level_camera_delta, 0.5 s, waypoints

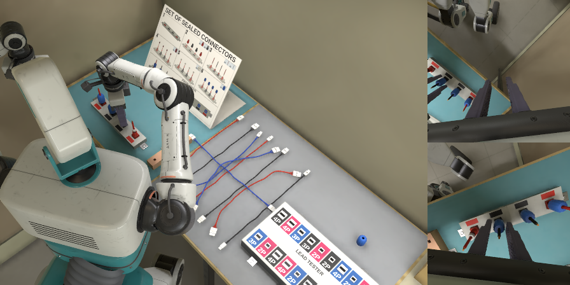R -317 1223 988, 0 100 0, -24 0 97, 34. L -547 1084 956, 0 100 0, -100 0 -7, 34. Base. Camera 1278, 0 81 59, 100 0 0

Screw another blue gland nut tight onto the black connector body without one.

R500501501501375500500 L500500500 B500500500
